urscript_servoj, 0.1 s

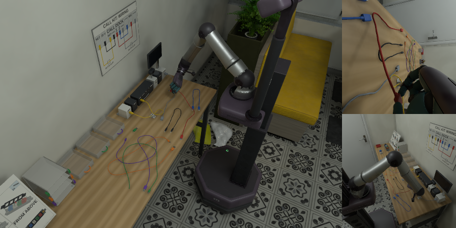R joints 17 58 -5 92 -118 -71 -24, 532 7 899, 51 42 -75, -59 81 5, 5, tips 17 33 107, 18 59 108, 6 45 63, -10 43 56, -22 42 51. Torso joints 764. Base. Camera -123 1251 2112, 32 -62 -72, -88 -47 0
servoj([0.2889, 1.0172, -0.0923, 1.6063, -2.0639, -1.2347, -0.4195])
rq_move(243)
set_thumb([0.017, 0.033, 0.107])
set_index([0.018, 0.059, 0.108])
set_middle([0.006, 0.045, 0.063])
set_ring([-0.010, 0.043, 0.056])
set_little([-0.022, 0.042, 0.051])
set_torso([0.764])
set_base([0.000, 0.000, 0.0000])

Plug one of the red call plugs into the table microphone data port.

servoj([0.3666, 1.0357, -0.1205, 1.5480, -1.9678, -1.2104, -0.3517])
rq_move(255)
set_thumb([0.017, 0.038, 0.104])
set_index([0.019, 0.053, 0.105])
set_middle([0.006, 0.045, 0.062])
set_little([-0.021, 0.042, 0.051])
